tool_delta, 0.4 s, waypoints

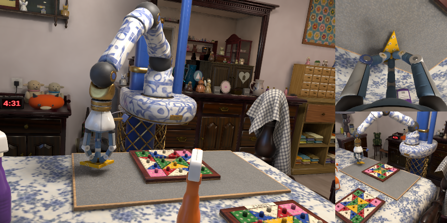R -178 327 819, 0 100 -1, 28 -1 -96, 6, tips 0 -10 146, 10 6 145, -9 6 146. Base. Camera 388, 2 20 98, 99 -10 0

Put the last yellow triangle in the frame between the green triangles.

R587475478500499498494t500505498i494496497m506496497 B500500500
